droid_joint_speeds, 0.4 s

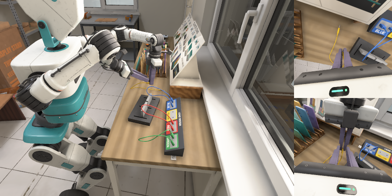R joints 121 -11 -115 109 -126 72 121, 468 131 121, 80 20 -57, 24 -97 1, 26. L joints 96 28 -88 80 -80 98 67, 503 139 89, -11 -3 -99, 24 -97 0, 7. Torso joints 224. Base. Camera 417 -762 657, 5 79 -61, 100 -7 0

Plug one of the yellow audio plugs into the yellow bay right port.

[-0.14, -0.08, -0.14, 0.00, -0.23, 0.06, 0.20, 0.80, 0.00, 0.00, 0.00, 0.00, 0.00, 0.00, 0.00, 1.00, 0.000, 0.000, 0.000, 0.000]
